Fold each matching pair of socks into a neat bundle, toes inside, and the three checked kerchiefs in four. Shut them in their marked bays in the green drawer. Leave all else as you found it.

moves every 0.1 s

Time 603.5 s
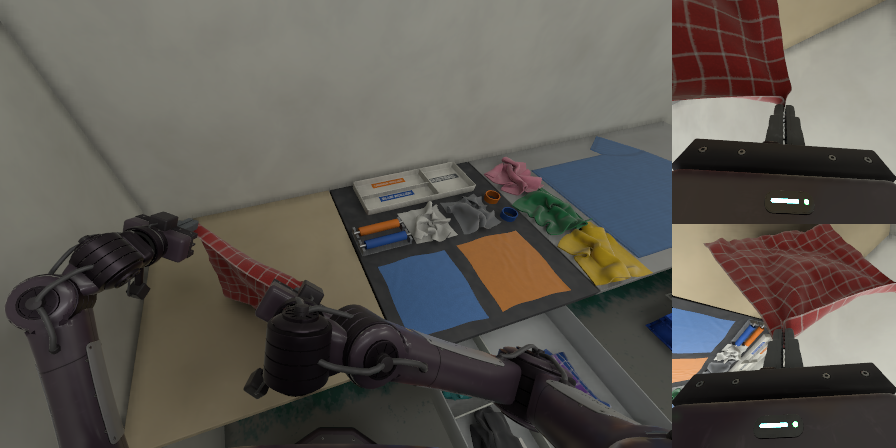C549 R485618312488575565414459531002e572617272 L423618355508557582406478525002e433627240 E500549

R511518513494501493500 L511517512493500496500
R511518513494501493500 L511517513493500496500
R511518513494500492500 L511518513494500497500
R513519515496500493500 L512519515495500499500
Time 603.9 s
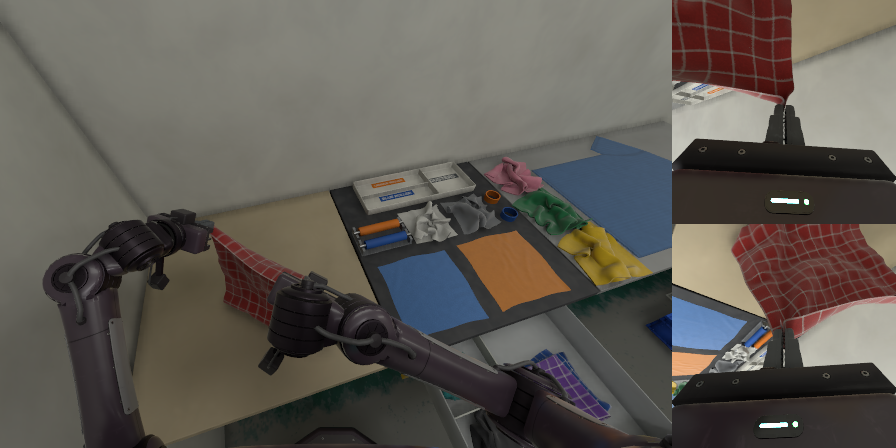C549 R489627318498582558411473535002e570620267 L427627361512565575405486527002e432626246 E500549

R514520517498499495500 L514519517496500500500
R515521518499499496500 L515520518496501501500
R516521519499499496500 L515520518496501501500
R515521519499499496500 L515520518497501501500
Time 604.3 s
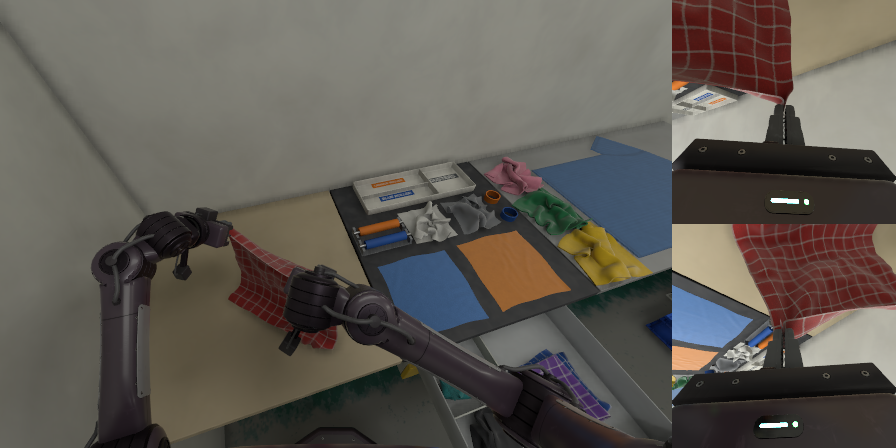C549 R495636326503583555408480535002e573620265 L433636370512570571405487529002e431625250 E500549

R514521518499499495500 L514520518497501501500
R514520518499499495500 L514520518497501501500
R514520519499499496500 L514520518497501501500
R515522519498500498500 L514521518497501500500
